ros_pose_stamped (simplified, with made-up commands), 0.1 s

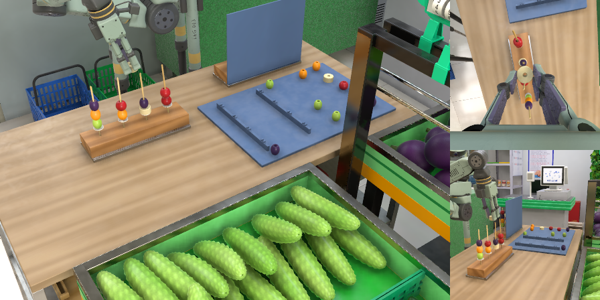R 629 -146 241, -3 29 -96, 99 11 0, 30. Base. Camera 1928 -240 934, -76 21 -61, 27 96 -1
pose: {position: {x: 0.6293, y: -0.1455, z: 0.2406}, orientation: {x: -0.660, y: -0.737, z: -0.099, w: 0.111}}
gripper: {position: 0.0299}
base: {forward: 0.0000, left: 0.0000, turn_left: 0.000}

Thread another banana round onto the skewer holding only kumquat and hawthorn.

pose: {position: {x: 0.6304, y: -0.1917, z: 0.2388}, orientation: {x: -0.660, y: -0.737, z: -0.097, w: 0.108}}
gripper: {position: 0.0255}
base: {forward: -0.0001, left: 0.0000, turn_left: 0.000}
